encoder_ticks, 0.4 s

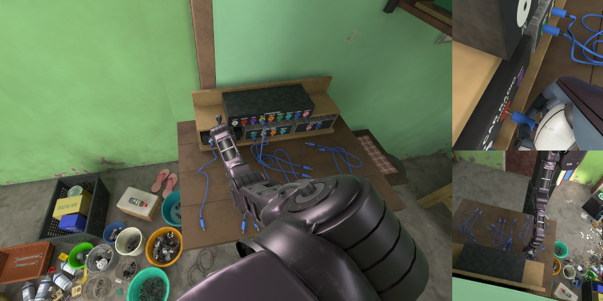R joints 26 11 21 54 -14 -64 118, 530 -388 37, 60 14 -78, -47 -73 -49, 2, tips 15 29 89, 15 48 91, 5 38 53, -9 36 46, -19 35 42. Torso joints 893. Base. Head -41 54. Camera 106 -50 744, 45 -38 -81, -65 -76 0
2348,2172,2288,2658,1885,1320,3388,2,15,29,89,15,48,91,5,38,53,-9,36,46,-19,35,42,893,0,0,2048,1585,2661

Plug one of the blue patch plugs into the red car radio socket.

2307,2154,2290,2699,1847,1407,3448,0,19,52,75,20,26,75,5,38,54,-9,36,47,-18,35,43,893,0,0,2048,1585,2661
